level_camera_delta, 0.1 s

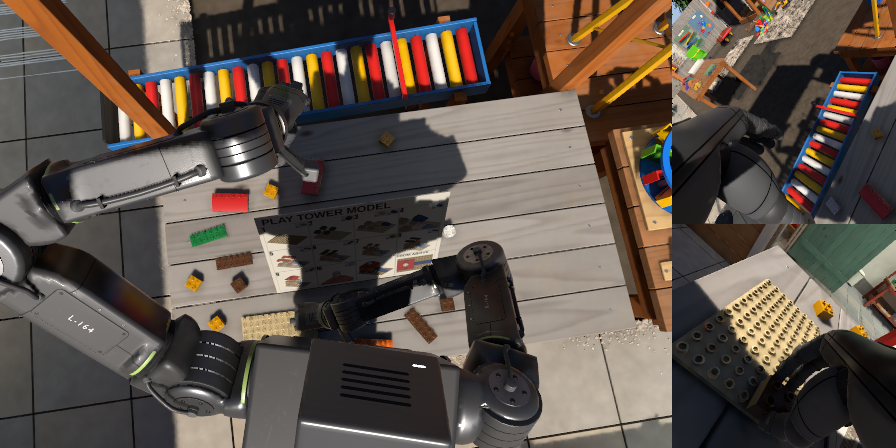R -52 1147 -51, -1 100 -2, -99 -1 -14, 25, tips 13 20 104, 20 58 105, 4 58 104, -9 36 47, -19 35 42. L -57 631 256, 0 100 0, -31 -1 -95, 81, tips 13 10 103, 18 -89 104, 3 -90 105, -11 -90 102, -24 -88 86. Base. Camera 1933, 1 98 17, 100 -1 0

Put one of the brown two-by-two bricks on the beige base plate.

R500500501500500500487t500499500i501500500m499500500r500499500l500500500 L500500501 B500500500
